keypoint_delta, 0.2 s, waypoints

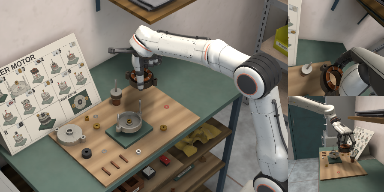R 11 1150 1386, 1 100 0, 6 0 100, 84, tips 21 13 177, 34 119 178, 9 118 178, -15 60 79, -31 59 72. Camera 1325, 1 67 74, 100 -2 0

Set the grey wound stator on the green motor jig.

R495487483511501515484501485t501526497i499487499m500487498r500500500l501500500
